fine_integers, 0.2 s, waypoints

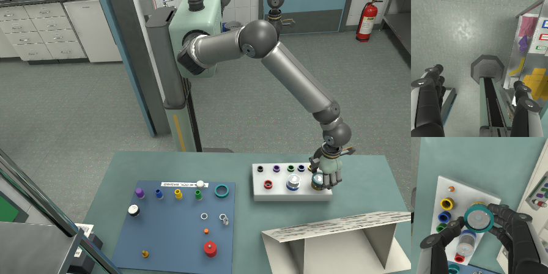R 537 -537 100, -2 4 -100, 49 -87 -5, 49, tips 0 -35 144, 23 24 147, 0 32 146, -23 22 147. L 380 155 236, 0 0 -100, 0 -100 0, 126, tips 0 76 145, 23 -74 147, 0 -74 147, -23 -74 147. Base. Camera 312 -1157 945, -19 68 -71, 98 14 -12
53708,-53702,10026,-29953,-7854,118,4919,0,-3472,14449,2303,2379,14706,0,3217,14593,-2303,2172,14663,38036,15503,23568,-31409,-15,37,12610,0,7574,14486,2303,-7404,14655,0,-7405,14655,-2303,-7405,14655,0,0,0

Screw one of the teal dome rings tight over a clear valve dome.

53663,-53631,9796,-29959,-7859,118,3442,0,-1343,13880,2303,1081,14289,0,2299,14423,-2303,919,14306,38069,15495,23562,-31418,-18,21,12610,0,7574,14486,2303,-7404,14655,0,-7404,14655,-2303,-7405,14655,-2,-13,4
